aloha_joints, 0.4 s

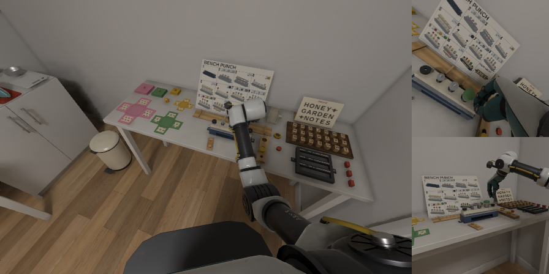R joints 29 3 83 -16 -77 28, 584 -304 942, 2 -2 -100, 87 -50 3, 0, tips 15 39 124, 24 53 125, 6 54 125, -10 40 66, -21 39 60. Torso joints 419. Base. Camera 71 -16 1517, 63 -11 -77, -17 -99 0
[0.499, 0.051, 1.452, -0.274, -1.346, 0.486, 0.00, 0.015, 0.039, 0.124, 0.024, 0.053, 0.125, 0.006, 0.054, 0.125, -0.010, 0.040, 0.066, -0.021, 0.039, 0.060, 0.419, 0.000, 0.000, 0.000]

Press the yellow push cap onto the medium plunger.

[0.415, 0.117, 1.518, -0.207, -1.333, 0.490, 0.43, 0.015, 0.018, 0.124, 0.024, 0.075, 0.125, 0.006, 0.074, 0.125, -0.010, 0.040, 0.066, -0.021, 0.039, 0.060, 0.419, 0.000, 0.000, 0.000]
